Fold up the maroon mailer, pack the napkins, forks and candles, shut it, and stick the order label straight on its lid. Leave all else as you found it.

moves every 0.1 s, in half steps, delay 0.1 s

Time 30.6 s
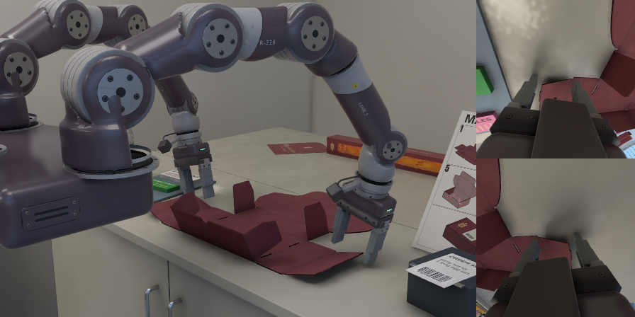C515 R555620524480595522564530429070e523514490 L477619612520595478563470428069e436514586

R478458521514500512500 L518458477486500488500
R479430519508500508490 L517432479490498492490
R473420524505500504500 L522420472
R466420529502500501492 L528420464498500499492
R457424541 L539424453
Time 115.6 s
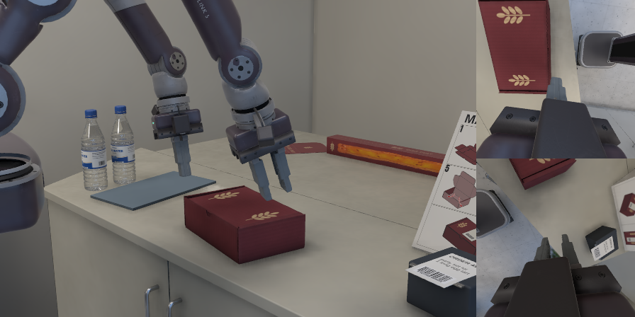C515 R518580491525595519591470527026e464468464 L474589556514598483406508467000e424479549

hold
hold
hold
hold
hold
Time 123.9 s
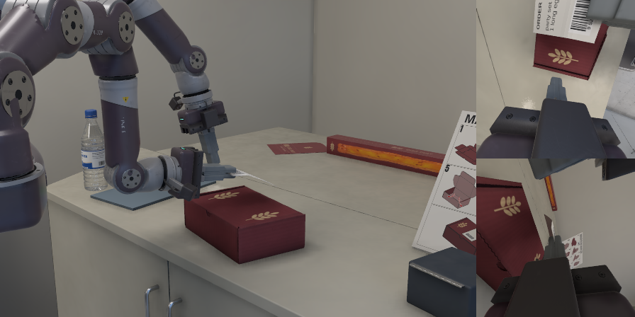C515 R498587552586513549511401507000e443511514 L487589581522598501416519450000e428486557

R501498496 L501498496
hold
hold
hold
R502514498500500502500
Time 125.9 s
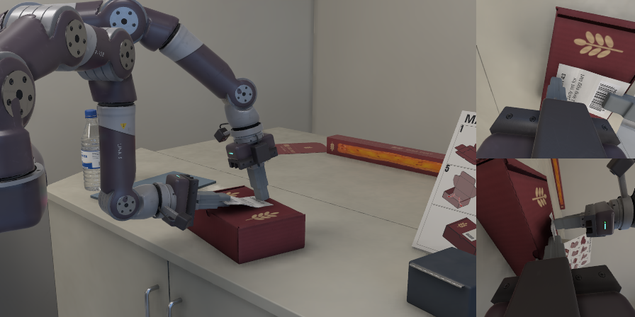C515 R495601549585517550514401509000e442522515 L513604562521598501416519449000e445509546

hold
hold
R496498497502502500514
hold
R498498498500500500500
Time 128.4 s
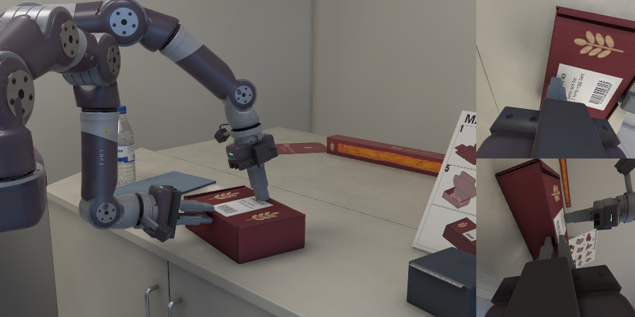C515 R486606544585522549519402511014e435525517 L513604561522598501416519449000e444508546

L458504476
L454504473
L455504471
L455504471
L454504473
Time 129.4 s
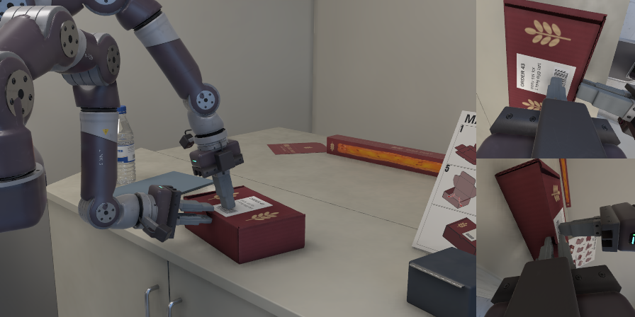C515 R486606544585522549519402511014e435525517 L493604550522597501416520449000e438494540

L487502491
hold
hold
L496502497
R498498498 L496498497
R483496491 L496482497
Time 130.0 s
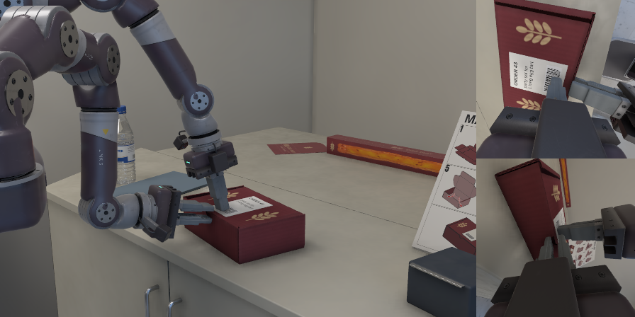C515 R486606544585522549519402511014e435525517 L492605549522598501416520449000e437493540

R472490476500500500540 L493462503500500500540
R486476444497500504540 L468446520500500500540
R510460418494500509526 L436440537500500500540
R524456405493500513500 L424440544500500500521
R529456404494500511500 L422440546
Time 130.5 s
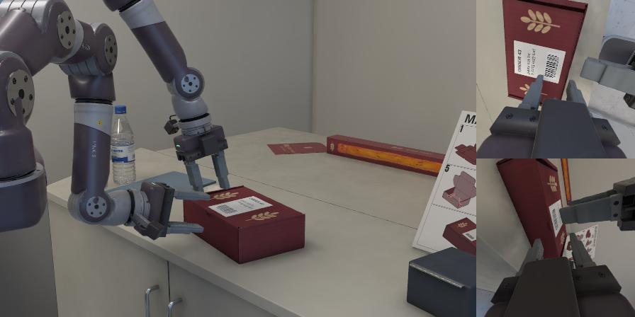C515 R484601532583527548524404514060e439515513 L483593555522598501416520449059e427481543

R529456402492502511500 L422440548
R529456404492502511500 L422442548
R527454403494500511500 L420440548
R524458409494500511500 L424444545
R516472440 L452464527
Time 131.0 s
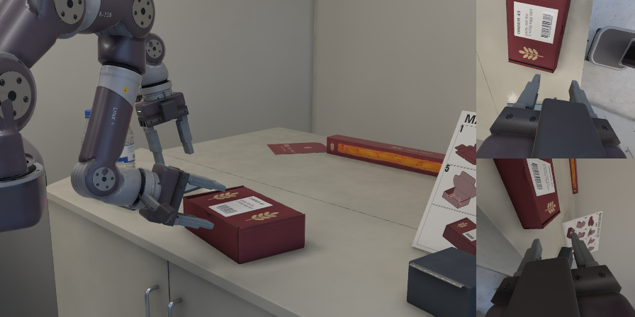C515 R491589507579539546534408520060e459500496 L462578568522597501416520449060e409467547

hold
L497498504
hold
hold
hold
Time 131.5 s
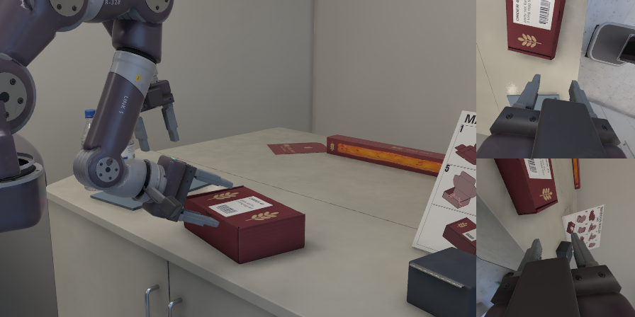C515 R493587502579541546536409521060e461498493 L458576570521598501416519449060e407466547

hold
hold
L498498500
hold
hold
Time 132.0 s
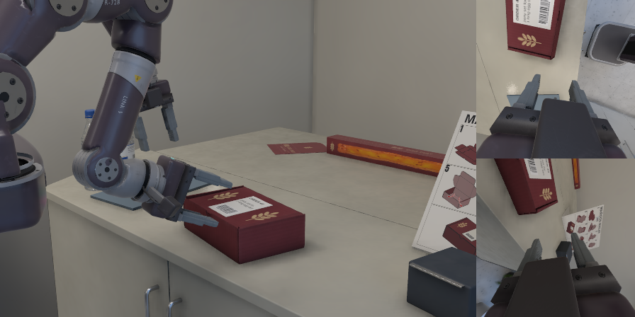C515 R493587502579541546536409521060e461498493 L458575570521598501416519449060e407466547

R496498497
hold
hold
hold
hold
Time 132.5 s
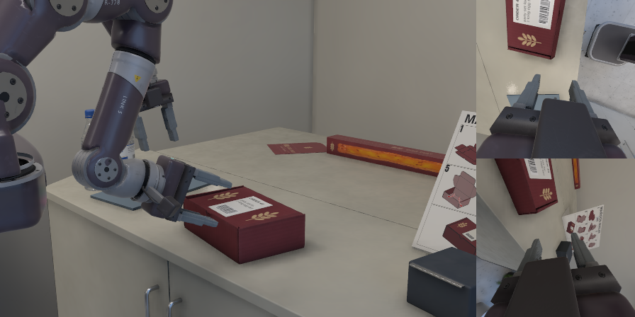C515 R493587502579541546536409521060e461498494 L458575570521598501416519449060e407466547

hold
hold
hold
hold
hold
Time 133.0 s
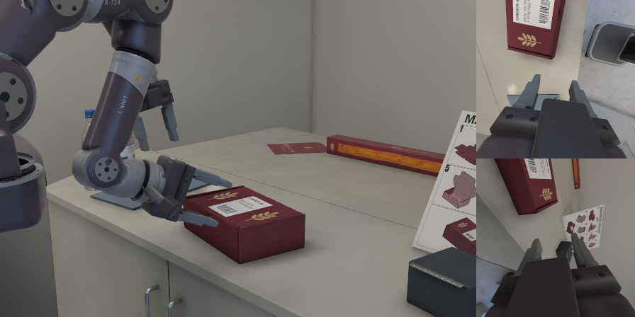C515 R493587502579541546536409521060e461498494 L458575570521598501416519449060e407466547

done
